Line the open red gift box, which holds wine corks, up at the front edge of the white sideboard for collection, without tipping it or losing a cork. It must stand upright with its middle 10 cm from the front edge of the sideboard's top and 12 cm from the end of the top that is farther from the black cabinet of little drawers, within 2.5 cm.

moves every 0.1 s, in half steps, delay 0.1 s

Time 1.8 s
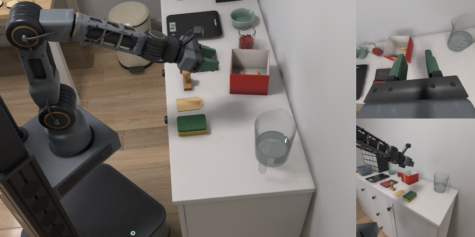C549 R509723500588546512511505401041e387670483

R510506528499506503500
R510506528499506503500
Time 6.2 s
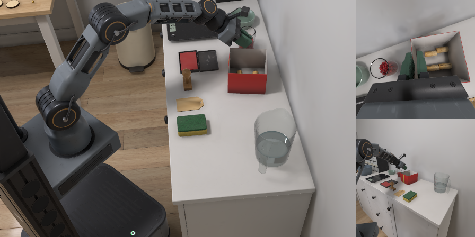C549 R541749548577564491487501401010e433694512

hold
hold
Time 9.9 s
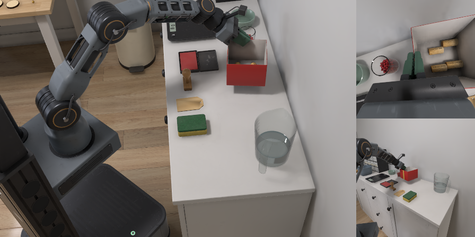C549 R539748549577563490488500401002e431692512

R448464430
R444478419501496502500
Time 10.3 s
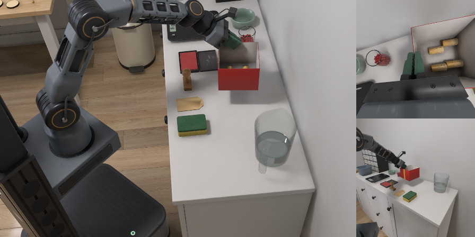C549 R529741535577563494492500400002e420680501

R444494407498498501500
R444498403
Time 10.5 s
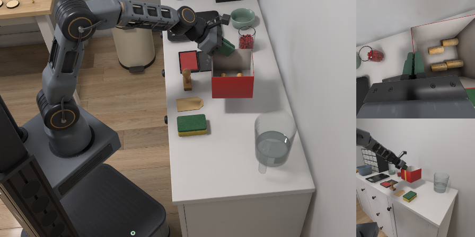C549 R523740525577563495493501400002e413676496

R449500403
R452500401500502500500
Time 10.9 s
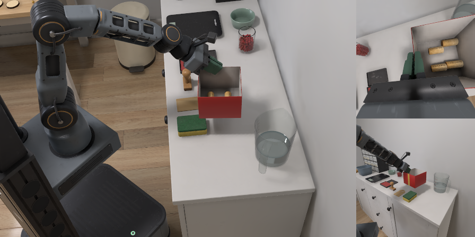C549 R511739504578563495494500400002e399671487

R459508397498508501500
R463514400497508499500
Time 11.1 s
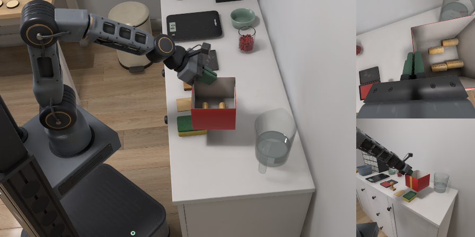C549 R506740493577563494492500400002e394670484

R464520401
R467534411497498499500
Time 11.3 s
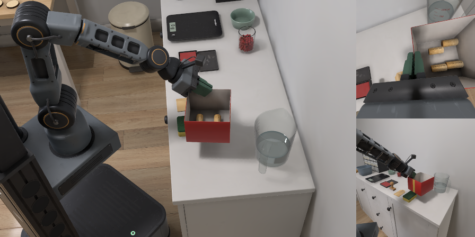C549 R502742482577563491489500401002e390670483

R472550429500490500500
R478560450501484502500
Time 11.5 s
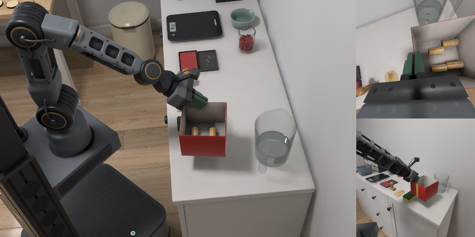C549 R499745472578562491490499401002e388670482

R483558473501482502500
R488548490501484502500
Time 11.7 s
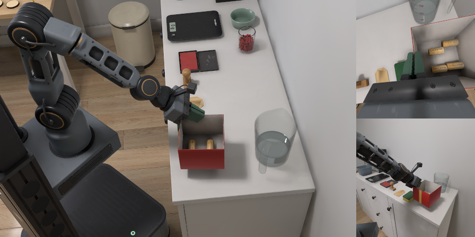C549 R496752466578563496496500400002e391670481

R493536499501488502500
R496522500500492500500
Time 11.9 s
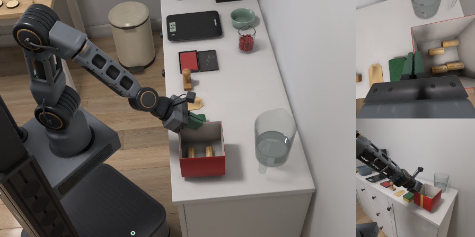C549 R495757464578563502502500400002e395670480

R498510501
hold
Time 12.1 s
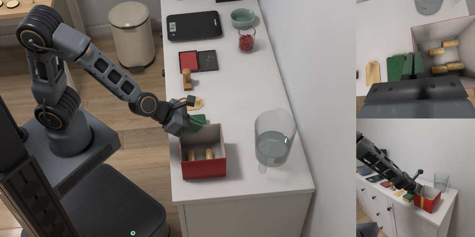C549 R494760465577563504506500400002e397671479

hold
hold
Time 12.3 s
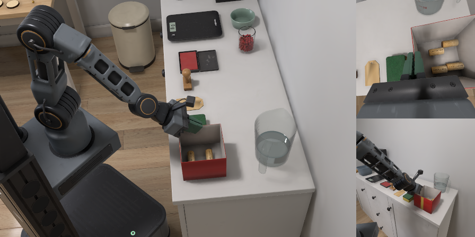C549 R494761465577563504506500400002e397671479

R500498500500500500513
hold
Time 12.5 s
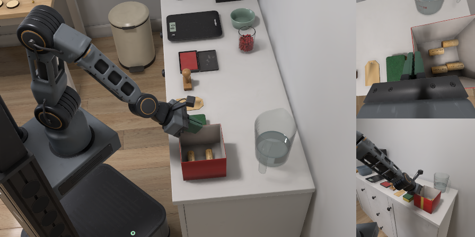C549 R494760465577563505506500400002e397671479

hold
hold
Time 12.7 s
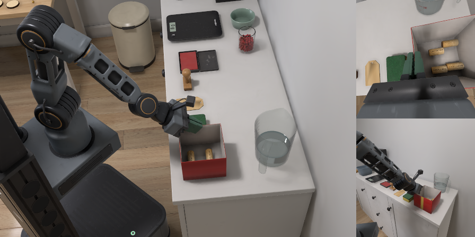C549 R494760465577563505506500400003e397671479

hold
hold
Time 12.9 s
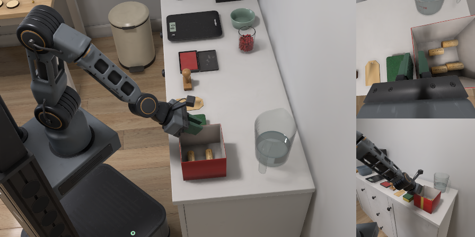C549 R494760465577563505506500400015e397671479

R493488499500500500540
R478464498500500500540
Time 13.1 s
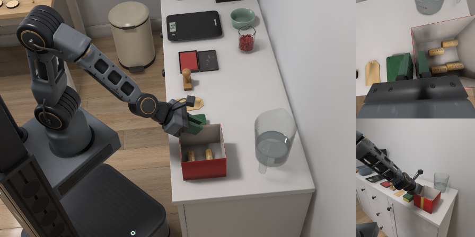C549 R494760465577563505506500400020e397671479

R467440497500500500540
R461426498500500500533
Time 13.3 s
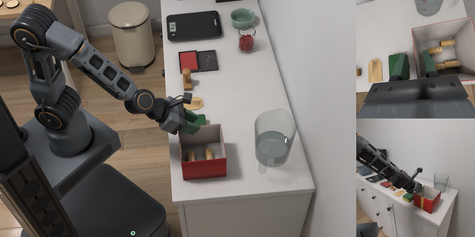C549 R491755464577563505506500400038e392670480

R459424499
R458424497
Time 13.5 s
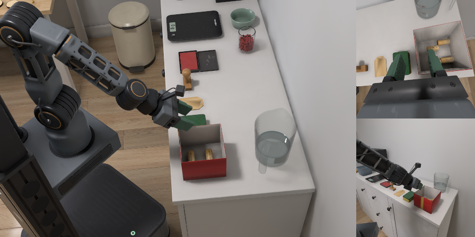C549 R487747464578563505506500400056e383670483

R464436496
R481468499
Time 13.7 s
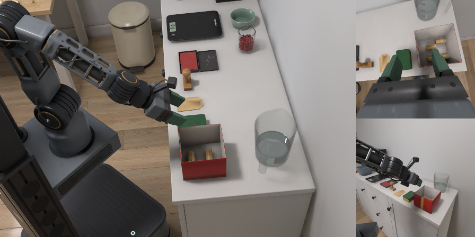C549 R482739464578563504506500400066e373670486

R496492500
R500500500
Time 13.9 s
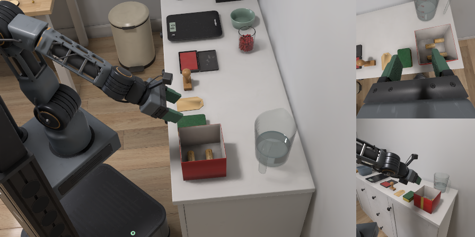C549 R480736464577563504506500400066e369671488

hold
hold
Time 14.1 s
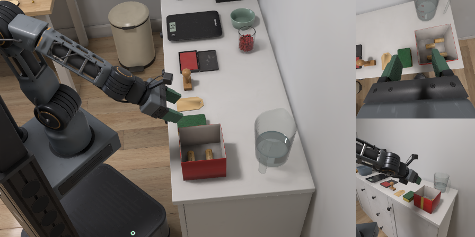C549 R480736464577563505506500400066e369671488

hold
hold
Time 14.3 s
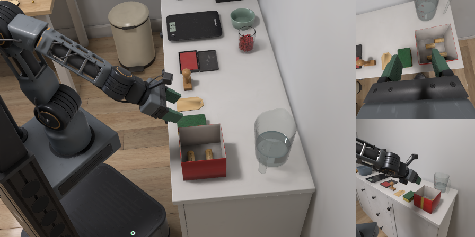C549 R480736464577563505506500400066e369671488

hold
hold
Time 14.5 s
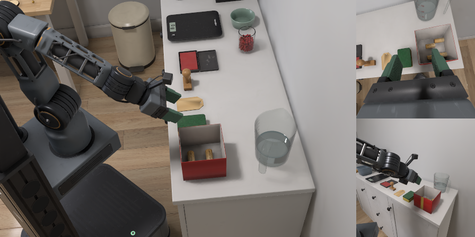C549 R480736464577563505506500400066e369671488

hold
hold
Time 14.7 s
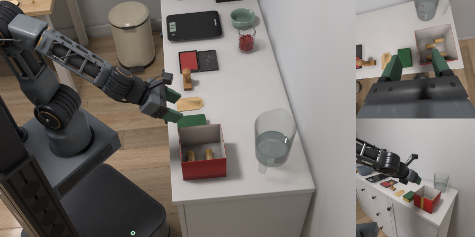C549 R480736464577563505506500400066e369671488

hold
hold
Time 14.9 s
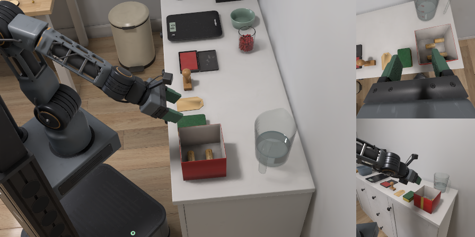C549 R480736464577563505506500400066e369671488

done
